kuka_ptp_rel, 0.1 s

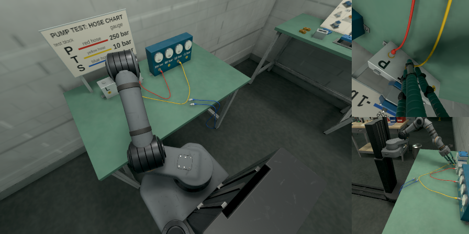R joints -43 62 47 94 104 9 -28, 750 -60 858, 65 -9 -75, -75 10 -66, 27. Torso joints 696. Base. Camera -4 125 1517, 44 -34 -83, -61 -79 0

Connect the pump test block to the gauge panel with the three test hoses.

PTP_REL {A1 -0.55, A2 0.67, A3 -0.53, A4 0.55, A5 -0.03, A6 0.10, A7 -0.12}
